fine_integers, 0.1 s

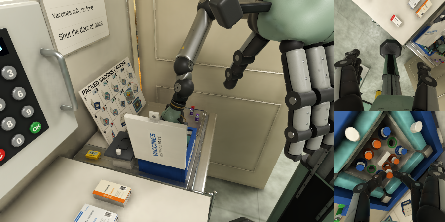R 401 -374 92, 33 6 -94, 92 19 34, 13, tips 0 -15 145, 23 95 136, 0 15 147, -23 97 134. L 406 61 526, 0 0 -100, 0 -100 0, 126, tips 0 76 145, 23 -74 147, 0 -74 147, -23 -74 147. Base. Camera 595 230 665, -26 -78 -57, -95 31 1
40125,-37383,9179,18273,22423,3848,1256,0,-1524,14542,2303,9479,13577,0,1502,14658,-2303,9731,13385,40625,6061,52636,-31394,-6,39,12610,0,7575,14486,2303,-7407,14654,0,-7407,14654,-2303,-7407,14654,0,0,0

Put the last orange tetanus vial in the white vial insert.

40145,-37294,8547,18278,22424,3839,0,0,-1418,14442,2303,9905,13141,0,1202,14550,-2303,9984,13157,40623,6082,52639,-31406,-8,23,12610,0,7575,14486,2303,-7407,14654,0,-7407,14654,-2303,-7407,14654,8,9,1
